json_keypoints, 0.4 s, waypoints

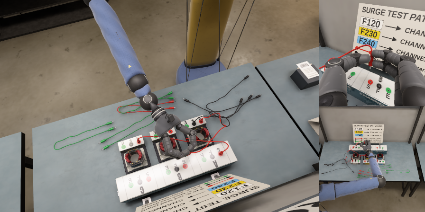R 1012 -441 240, 86 48 -17, 50 -86 10, 3, tips 0 -15 159, 15 9 160, -15 12 161. Base. Camera 1185 -543 992, -46 2 -89, 14 99 -5
{"arm": {"points": [908.9, -497.7, 260.4, 1006.7, -430.7, 238.6, 1018.0, -450.4, 240.9], "thumb": [0.0, -14.9, 159.3], "index": [15.2, 9.1, 160.4], "middle": [-15.2, 11.7, 160.6]}, "base": [0.0, 0.0, 0.000]}

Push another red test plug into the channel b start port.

{"arm": {"points": [926.7, -502.8, 165.5, 1031.5, -444.5, 154.5, 1039.8, -462.6, 155.7], "thumb": [0.0, -5.1, 153.2], "index": [15.2, 2.1, 156.2], "middle": [-15.2, 3.6, 156.4]}}
